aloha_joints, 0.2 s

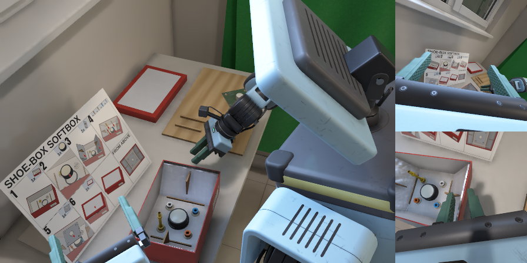R joints 103 38 -104 121 -138 51 57, 472 -44 142, 48 44 -76, 69 -72 1, 25. L joints 17 46 67 136 -79 77 9, 332 423 472, 89 -45 -6, -43 -87 24, 110. Torso joints 468. Base. Camera -24 625 1027, 43 -59 -69, -81 -59 0
[0.302, 0.795, 1.165, 2.372, -1.381, 1.340, 0.160, 1.00, 1.790, 0.657, -1.807, 2.115, -2.400, 0.894, 0.997, 0.23, 0.468, 0.000, 0.000, 0.000]

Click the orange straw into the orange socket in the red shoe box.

[0.302, 0.795, 1.165, 2.372, -1.382, 1.340, 0.162, 1.00, 1.781, 0.800, -1.810, 2.180, -2.452, 0.911, 1.041, 0.23, 0.468, 0.000, 0.000, 0.000]
